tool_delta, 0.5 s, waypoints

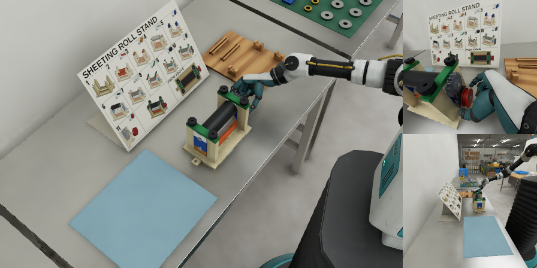R 122 1176 939, -46 68 -57, -78 0 63, 39, tips 15 9 124, 15 83 125, 6 43 69, -10 41 59, -22 40 54. Base. Camera 1233, 0 82 57, 100 0 0

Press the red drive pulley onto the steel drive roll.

R496501484500500500499t499501500i500500500m500501505r500500505l500499504 B500500500
